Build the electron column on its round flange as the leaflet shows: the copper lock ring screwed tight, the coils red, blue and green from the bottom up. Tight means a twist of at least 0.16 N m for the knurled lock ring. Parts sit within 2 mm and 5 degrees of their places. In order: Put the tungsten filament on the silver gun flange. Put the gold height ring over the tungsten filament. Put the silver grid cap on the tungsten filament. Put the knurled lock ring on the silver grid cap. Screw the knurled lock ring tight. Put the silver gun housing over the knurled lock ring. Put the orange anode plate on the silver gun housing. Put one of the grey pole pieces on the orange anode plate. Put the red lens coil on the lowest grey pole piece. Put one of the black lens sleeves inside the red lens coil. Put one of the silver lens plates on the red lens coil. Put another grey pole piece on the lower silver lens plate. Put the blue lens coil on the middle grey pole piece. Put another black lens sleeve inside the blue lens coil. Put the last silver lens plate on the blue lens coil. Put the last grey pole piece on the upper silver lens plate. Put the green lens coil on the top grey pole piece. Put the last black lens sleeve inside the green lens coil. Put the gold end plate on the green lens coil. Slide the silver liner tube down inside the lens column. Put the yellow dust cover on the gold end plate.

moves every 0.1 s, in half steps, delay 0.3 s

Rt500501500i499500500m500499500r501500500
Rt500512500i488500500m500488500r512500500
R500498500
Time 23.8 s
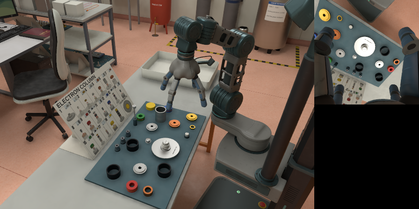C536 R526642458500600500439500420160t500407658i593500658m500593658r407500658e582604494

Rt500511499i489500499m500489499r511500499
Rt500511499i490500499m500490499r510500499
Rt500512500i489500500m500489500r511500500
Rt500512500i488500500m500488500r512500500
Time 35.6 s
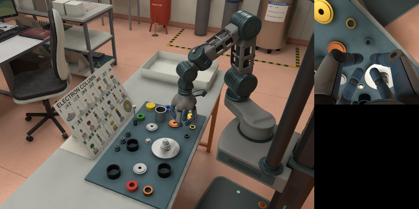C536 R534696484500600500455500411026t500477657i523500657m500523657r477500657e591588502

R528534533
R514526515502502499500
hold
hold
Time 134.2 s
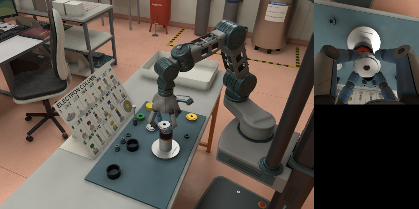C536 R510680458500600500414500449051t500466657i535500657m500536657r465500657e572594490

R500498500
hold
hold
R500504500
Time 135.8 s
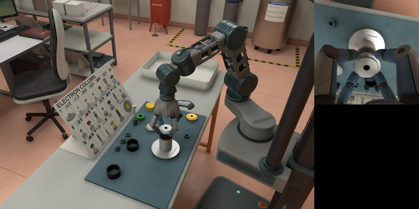C536 R511686459500600500414500449054t500464657i536500657m500537657r463500657e570594490

Rt500498500i502500500m500502500r498500500
Rt500498500i502500500r498500500
R500490500500502500500
R500472500500506500500m500501500
R495456503500510500500t500511500i489500500m500489500r512500500
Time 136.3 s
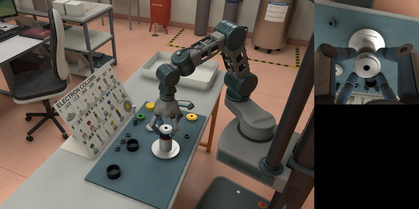C536 R511686459500600500414500449062t500459657i540500657m500541657r459500657e570595490

R484448504500512500500r512500500
R460458509500512500500t500511500i489500500m500489500r512500500
R432480517500512500500t500510500i489500500m500489500r511500500
R413504522500512500500t500502500i496500499m500495499r505500499
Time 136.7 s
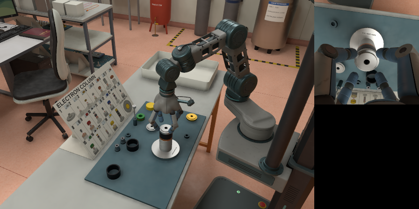C536 R509678459500600500411500454048t500467657i534500657m500534657r466500657e571593491

R403524525500512500500t500503500i497500500m500497500r504500500
R400538524500512500500t500502500i496500499m500496499r504500499
R402548523501512502500t500507497i489500496m500490496r511500496e417546486
R405554521501510502500t500501500i499500500m500499500r502500500e420554489
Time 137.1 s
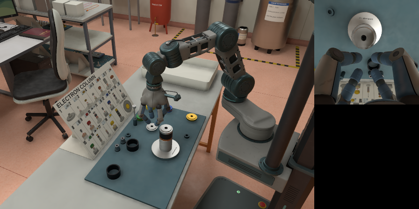C536 R493677463500600500407500462033t500474657i526500657m500526657r475500657e559598489

R411560523501510502500t500504499i494500498m500494498r507500498
R414566521499512503500t500498501i502500501m500502501r498500501
R423570517499512503500t500503499i494500498m500494498r506500498
R442564514501510502500t500499501i502500501m500501501r498500501
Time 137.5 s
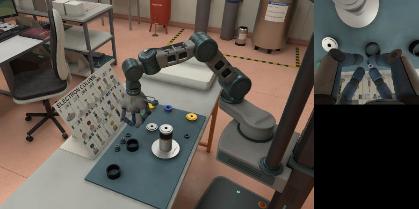C536 R473688468501600500405501470024t500478656i520500655m500520655r481500656e541608486

R466554508502508504500t500503499i496500499m500496499r504500498
R486538503t500498502i505500503m500505503r493500503
R496518502499502503500
hold
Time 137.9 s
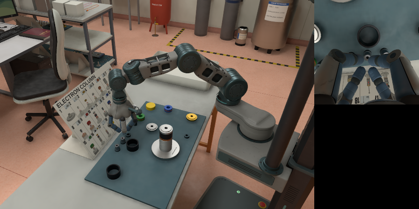C536 R461701471501600500403501477020t500479656i518500655m500518655r483500655e529618485

Rt500499500r497500501
hold
Ri501500500
R499512498
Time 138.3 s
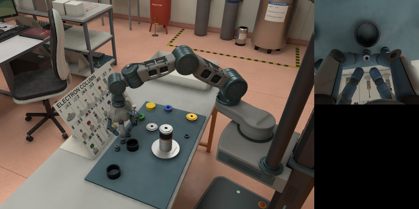C536 R460703472500600500402500478026t500477658i522500657m500522657r477500658e529619485

R499526498
R501536497
R502538499t500505500i495500500m500495500r506500500
R501532502
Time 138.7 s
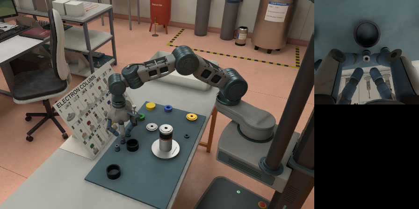C536 R460706471500600500402500478027t500477657i523500657m500522658r477500658e528620485

R501524502t500505500i495500500m500495500r506500500
R500512500t500505500i495500500m500494500r506500500
Rt500505500i498500500m500497500r506500500
Rt500503498i495500497m500494497r506500497
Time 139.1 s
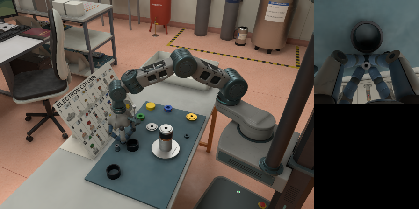C536 R460713471500600500402500478018t500482658i519500658m500518658r482500658e527622485

Rt500506496i489500494m500488493r512500493
Rt500509494i484500491m500484490r516500490
Rt500508496i488500494m500487493r513500493
hold
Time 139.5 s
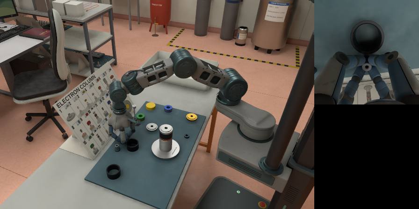C536 R460713471500600500402500478015t500483657i517500657m500517658r484500658e527622485

R500490500i488500494r513500493
R502474499
R512452496
R532432493t500508496i487500493m500487493r514500492
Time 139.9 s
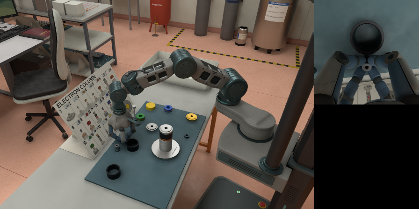C536 R460713471500600500402500478014t500484657i517500657m500516657r484500657e527622485

R553418489m500486493e554452508
R567416486i486500493r515500492
R577418483
R582424480
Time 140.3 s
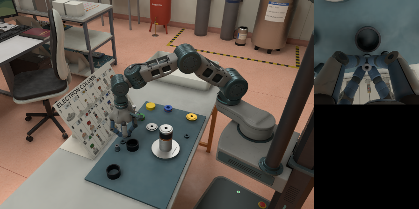C536 R466700470499600500402499478014t500484657i517500657m500516657r484500657e534614486

R588428480
R591432480
R593438479
R596446478
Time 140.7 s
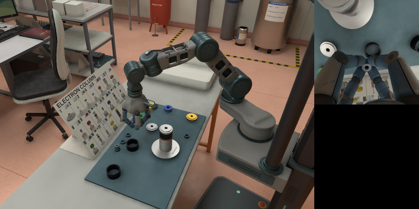C536 R483684465499600500402499478013t500484657i517500657m500516657r484500657e550602487

R594462477
R582484480
R561506487
R534524492
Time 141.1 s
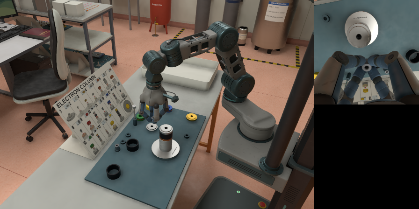C536 R502673461499600500402499478013t500484657i517500657m500516657r484500657e567594490

R514528497
hold
hold
hold
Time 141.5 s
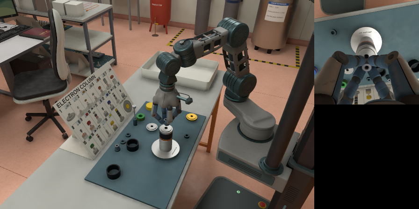C536 R511676459499600500402499478013t500484657i517500657m500516657r484500657e573592491

R500500500
R500502500
R502510499
R502518499
R500520500
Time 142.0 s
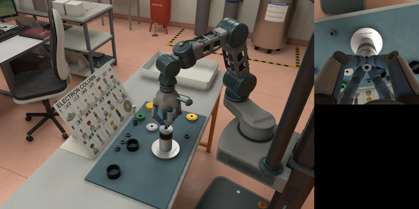C536 R511677459500600500402500478013t500484657i517500657m500516657r484500657e573593491

R501516502
R501510502
hold
hold
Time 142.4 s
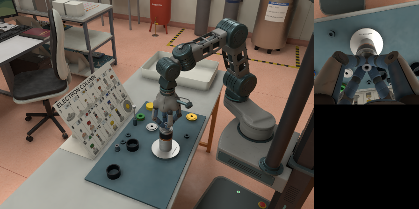C536 R511680459500600500402500478013t500484657i517500657m500516657r484500657e572593491

Rt500504498i493500496m500493496r507500496
Rt500500501i499500500m500501500r499500500
Rt500498500i502500500m500502500r498500500
Rt500496500i504500500m500504500r496500500
Rt500489500i511500500m500511500r489500500
Rt500484500i517500500m500517500r483500500
Ri513500500m500513500r486500500
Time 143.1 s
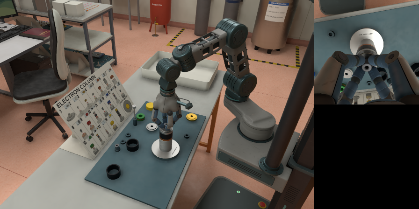C536 R511681459500600500402500478019t500481657i519500657m500519657r482500657e572593491

Ri507500500r492500500
hold
hold
R500490500
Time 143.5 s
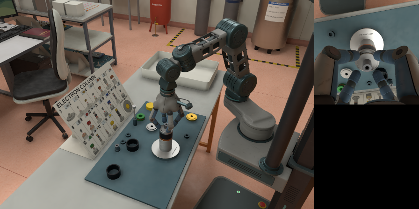C536 R511681459500600500402500478049t500466657i534500657m500534657r466500657e572593491

R500472500
R500456504
R501452511
R501462533
R504480565
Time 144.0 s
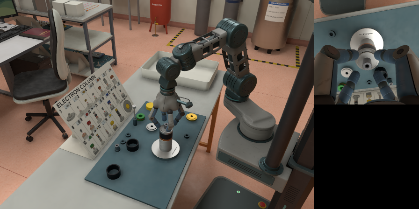C536 R511677459500600500402500478050t500465657i534500657m500534657r465500658e573592491

R507498593
R507514606
R506524609
R509530610
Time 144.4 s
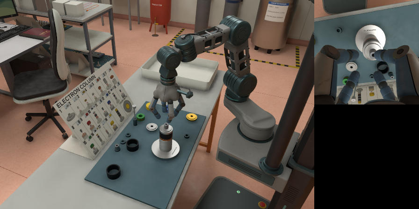C536 R512671468500600500402500478050t500465657i534500657m500534657r465500658e578591496

R509536610
R508538608
R506542605e503514528
R507546602e497516529
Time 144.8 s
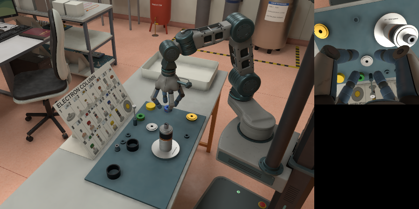C536 R513676491500600499402500478050t500465657i534500657m500534657r465500658e582591503

R507552602e493518530
R506556600
R506562591
R506568582
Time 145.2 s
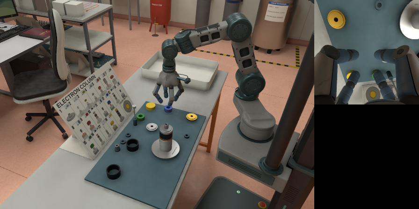C536 R515685513500600499402500478050t500465657i534500657m500534657r465500658e581594509

R504566561
R502556535
R502538513
hold
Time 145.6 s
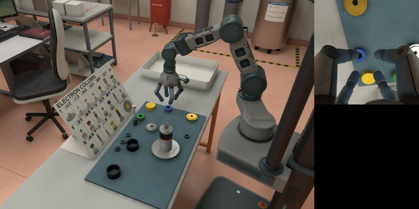C536 R517699532500600499402500478050t500465657i534500657m500534657r465500658e576599516

R500504500
hold
hold
R500512500
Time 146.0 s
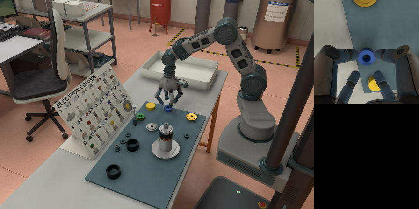C536 R517705534500600499402500478050t500465657i534500657m500534657r465500658e575601517

R500526500
R500536500
R500538500t500504500i496500500m500495500r505500500
R500532500
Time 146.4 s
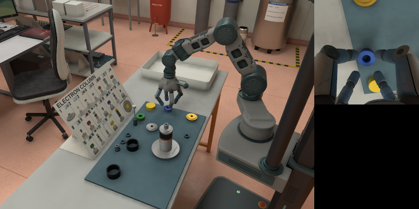C536 R517708534500600500402500478050t500465657i534500657m500534657r465500658e573601517

R500524500t500504500i496500500r505500500
R500512500t500504500i496500500m500495500r505500500
Rt500499500i501500500r501500500
Rt500502499i496500498m500496498r505500498
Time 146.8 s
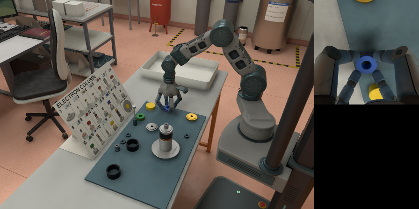C536 R517715534500600500402500478042t500469657i531500657m500530657r470500658e570604518

Rt500507497i489500495m500489495r512500495
Rt500512496i482500493m500483493r518500492
Rt500511496i482500493m500483493r518500492
hold
R501492497
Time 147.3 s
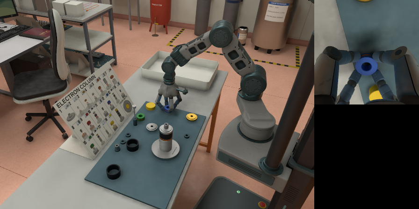C536 R517715534500600500402500478038t500471657i529500656m500528657r472500657e570604518

R499480494
R498464479
R496452457
R496442435
R495436420
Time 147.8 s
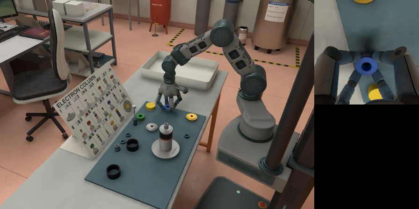C536 R517711533500600500402500478038t500471657i529500657m500528657r472500657e572602517

R494434413
R492434410
R494436409
R494438409
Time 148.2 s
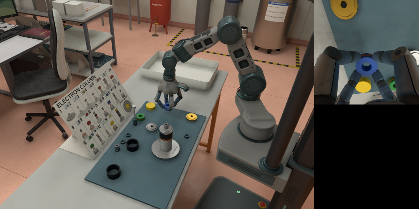C536 R515699517500600500402500478038t500471657i529500657m500528657r472500657e577596510

R494440409
R493440407
R492442405
R491446403
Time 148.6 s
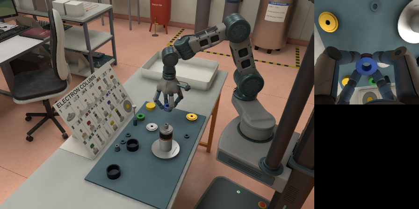C536 R514686498500600500402500478038t500471657i529500657m500528657r472500657e580592503

R493450403
R492454401
R495464406
R495480415e476508472
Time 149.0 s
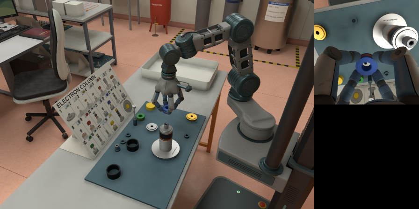C536 R512674478500600500402500478038t500471657i529500657m500528657r472500657e579591498

R495500437e479510477
R497520463e483508484
R497524486e492506493
R500514496
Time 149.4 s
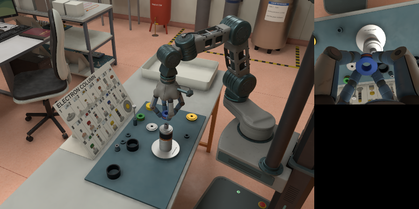C536 R511670461500600500402500478038t500471657i529500657m500528657r472500657e575592493

hold
hold
hold
R498510501
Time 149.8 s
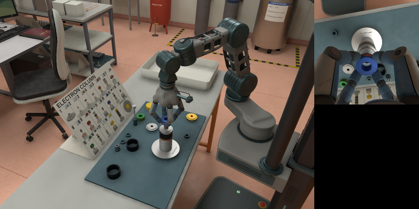C536 R511673459500600500402500478038t500471657i529500657m500528657r472500657e573593491

R498520501
R500528500
R500528500
R500526500
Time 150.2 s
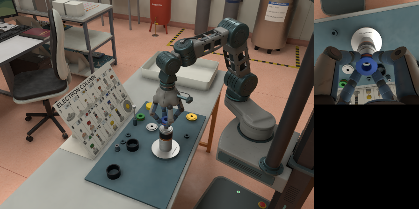C536 R510675459500600500402500478038t500471657i529500657m500528657r472500657e573593491

R500520500
hold
hold
hold
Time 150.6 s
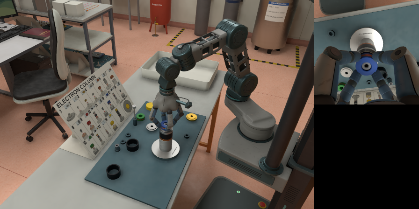C536 R510680459500600500402500478038t500471657i529500657m500528657r472500657e572594491

R500502500t500505498i492499497m500491497r509499497
Rt500501500i500500501m500501500r499500500
Rt500498500i502500500m500502500r498500500
Rt500496500i504500500m500504500r496500500
Rt500490500i510500500m500511500r489500500
Rt500490500i510500500m500511500r489500500
Rt500494500i507500500m500508500r493500500
Rm500503500
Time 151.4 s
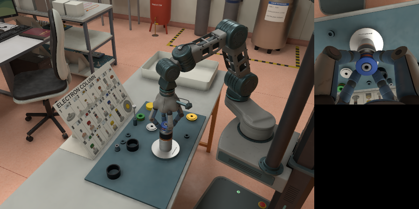C536 R511681459500600500402500478045t500467657i532500657m500532657r468500657e572594491

R500490500500498500500
R500474500500494500500
R496458500500490500500
R487446502500488500500
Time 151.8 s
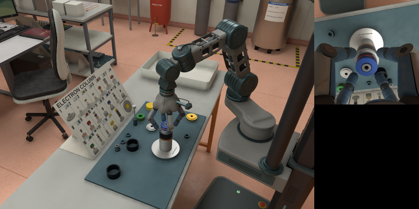C536 R511681459500600500402500478063t500459657i541500657m500541657r459500657e572594491

R471450504500488500500
R447470507502488499500
R425498507502488499500
R412526507500488500500
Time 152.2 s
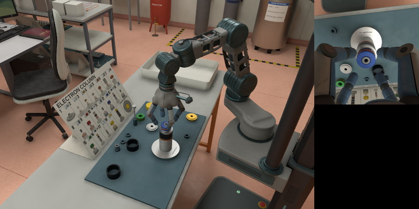C536 R509671459500600499404499471063t500459657i541500657m500541657r459500657e572593491

R411548510500490500500
R416562512501490502500
R423574508501488502500
R434582507501488502500
